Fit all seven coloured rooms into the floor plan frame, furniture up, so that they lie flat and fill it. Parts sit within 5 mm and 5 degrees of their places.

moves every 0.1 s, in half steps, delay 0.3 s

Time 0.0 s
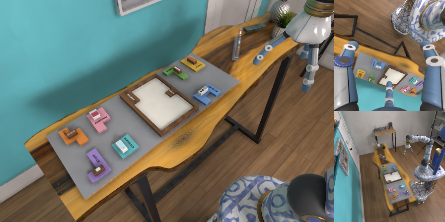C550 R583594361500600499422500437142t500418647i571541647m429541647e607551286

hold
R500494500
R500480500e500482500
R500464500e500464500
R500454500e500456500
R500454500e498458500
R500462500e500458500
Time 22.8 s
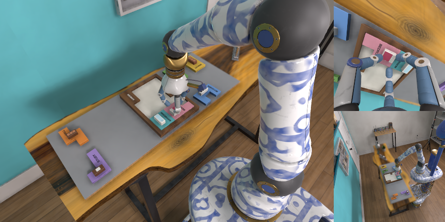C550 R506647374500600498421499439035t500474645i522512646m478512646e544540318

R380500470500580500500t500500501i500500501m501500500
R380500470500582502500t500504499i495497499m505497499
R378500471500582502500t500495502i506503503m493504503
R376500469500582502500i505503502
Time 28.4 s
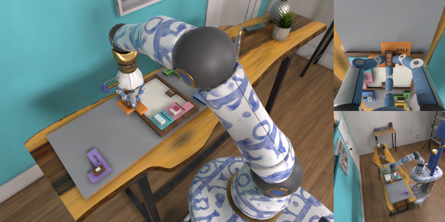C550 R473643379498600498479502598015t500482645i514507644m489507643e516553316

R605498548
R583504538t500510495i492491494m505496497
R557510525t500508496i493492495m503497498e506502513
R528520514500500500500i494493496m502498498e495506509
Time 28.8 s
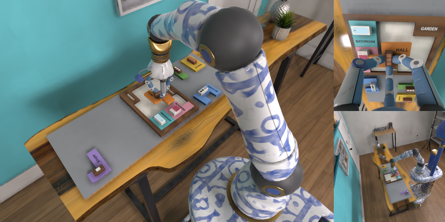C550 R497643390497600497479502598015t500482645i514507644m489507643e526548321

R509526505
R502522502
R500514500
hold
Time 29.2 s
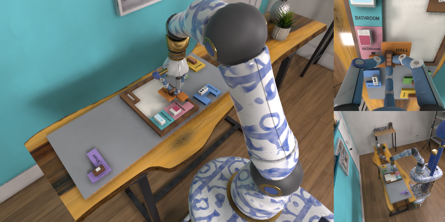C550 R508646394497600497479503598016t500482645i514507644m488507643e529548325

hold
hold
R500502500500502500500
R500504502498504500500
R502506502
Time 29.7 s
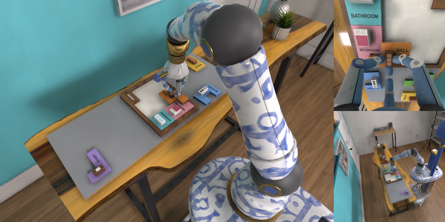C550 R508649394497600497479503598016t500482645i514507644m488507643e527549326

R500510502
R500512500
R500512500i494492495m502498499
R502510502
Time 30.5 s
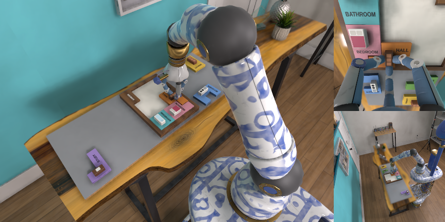C550 R508653395497600496481503598016t500482645i514507644m488507643e526550328

hold
Rt501509496i494492496
hold
Rt500507497i495494497m501498500
Rt500502499i498498499m500499500
Rt500499500i501500500m499500500
Rt500499500i501500500m499501500
Rt500498500i502500500m498501500
Ri502500500
Rm499501500
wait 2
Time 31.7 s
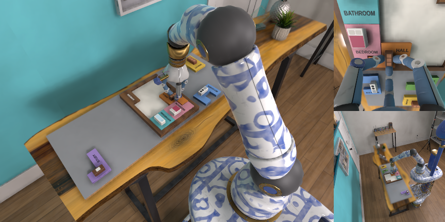C550 R508653395497600496481503598021t500479645i516509644m485508644e526550328

R500492500t500499501i502502501m498502501
R500480500t500498501i503503501m496503502
R502468502t500497501i504503501m495503502
R503462506t500496501i505503502m494503502
R509474521500496500500t500495501i505503501m494503501
R516488540500488500500
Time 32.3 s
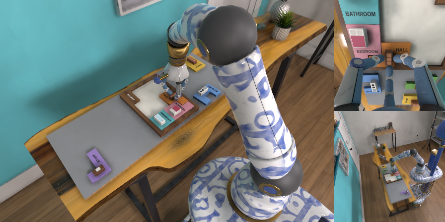C550 R508652395497600496481503598025t500478646i518510645m484510645e527550328

R527498569502480498500
R537500593502476498500
R543500607502472498500
R548500612504470499500
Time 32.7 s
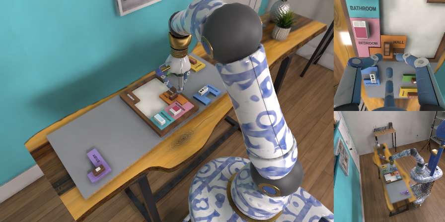C550 R510646399497600496477503597037t500473647i523513646m477513646e528550329

R548500612504470499500
R546500612504472499500
R543504609506472499500
R542508601506472499500
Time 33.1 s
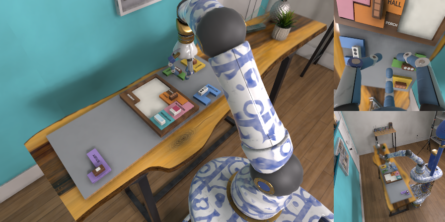C550 R519646421499600496458503591039t500473647i524514646m476514646e528559346

R533514580504478501500
R523520555504486501500
R511516529
R504508512502498500500
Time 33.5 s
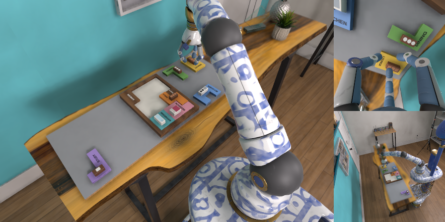C550 R529647444501600498439502580039t500473647i524514646m476514646e535575365

hold
R500502500
hold
hold
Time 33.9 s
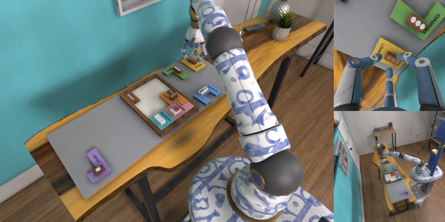C550 R532650452500600500434500575039t500473647i524514646m476514646e539583371

R500510500
R500520500
R500524498
R500524498498500500500t500503500i498499500m502499500
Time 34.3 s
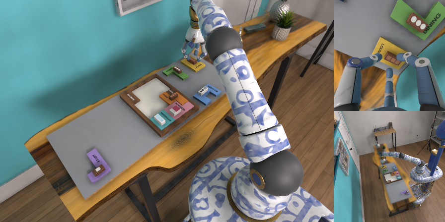C550 R532650452500600500434500575039t500473647i524514646m476514646e539583371

R500516500t500503499i498499499m502499499
R500510500t500508497i492495497m509495497
Rt500501500i500500501m500500501
Rt500505498i494497498m505497498
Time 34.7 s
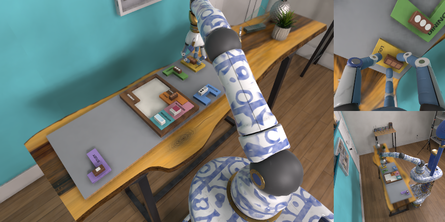C550 R532655452500600499434501575039t500473647i524514646m476514646e538584372

Rt500509497i489494495m511494495
hold
Rt500510496i487493493m514492493
Ri486493493
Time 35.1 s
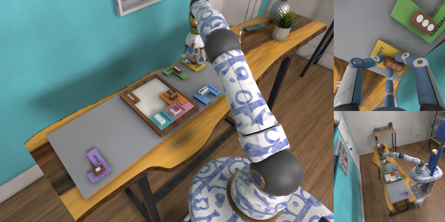C550 R532657452500600499434501575030t500478646i520511646m480511646e538585372

hold
R500494500
R500482500m514494493
R500466500
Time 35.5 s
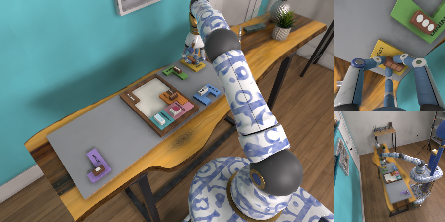C550 R532657452500600499434501575020t500483644i517509644m484508644e538585372

R500452500
R502448500
R502456500
R500472498
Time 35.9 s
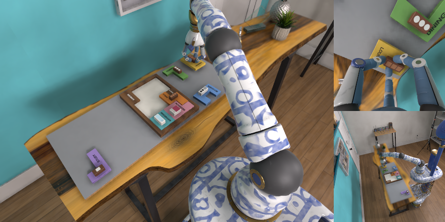C550 R532653452500600499434501575020t500483644i516509644m483508644e539584372

R498488498
hold
Rm514495493
hold
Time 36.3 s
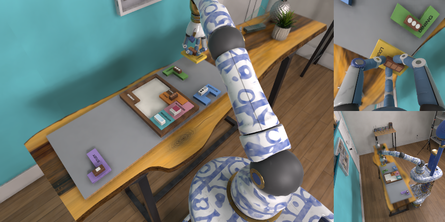C550 R532644452500600499434501575020t500483644i516509644m483508644e540583371

R497498496500498500500
R494500491500494500500
R484500474500482500500e475466472
R468498450502466500500e462442449
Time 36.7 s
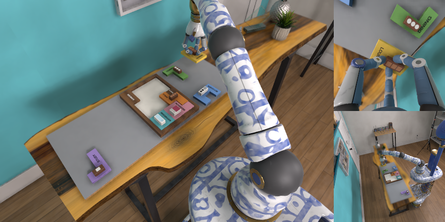C550 R532644452500600499434501575020t500483644i516509644m484509644e540583371

R454496424502452500500
R445498407500440500500
R437498398500434498500
R435500397500434498500
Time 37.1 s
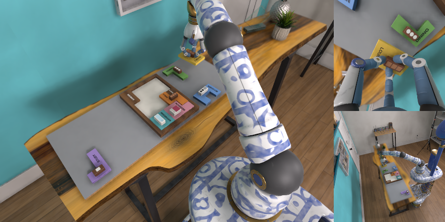C550 R528644446500600499424500565020t500483644i516509644m484509644e536575365

R435498397500434498500i486495493m515495493
R437498398498434498500
R437500397498432498500
R437500397500432500500
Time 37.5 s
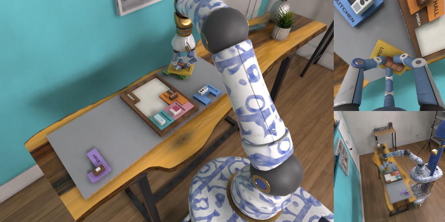C550 R515644425500600501403500524020t500483644i516509644m484509644e531559348

R437498398500436500500
R440498402498438498500
R449502419498446498500
R462506441498460500500e498490474
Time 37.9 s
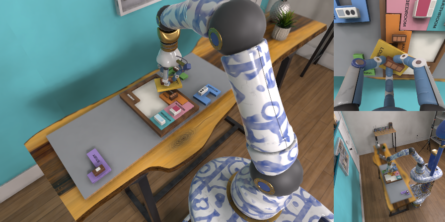C550 R501644403500600501404501473020t500483644i516509644m484509644e533550334

R478514463498476502500
R489524483500490500500m515495493
R497526496500498500500
R500518500
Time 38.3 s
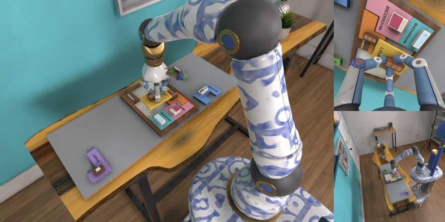C550 R490644385500600501422501438020t500483644i516509644m484509644e533546325

R500510500i485495493
Rm515496493
hold
hold
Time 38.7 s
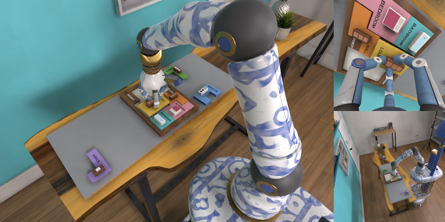C550 R489649383500600501425501434020t500483644i516509644m484509644e532546326

R502500502498502500500m515495493
R502502502498502502500
R500506502498502502500
R500510500
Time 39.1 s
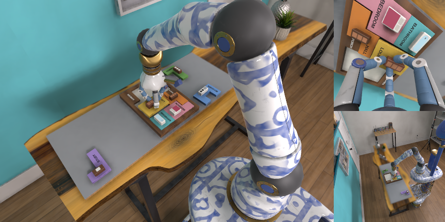C550 R489650383500600501425501434020t500484644i516509644m484510644e532547326

R500512500i485495493
R500512500
R502510498
R503506495
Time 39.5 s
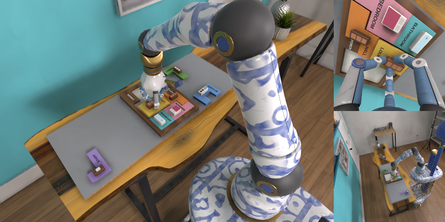C550 R489651383499600500424499435020t500484644i516509644m484510644e531547327

R502504498
R500504500
R500502500
Rm516495493
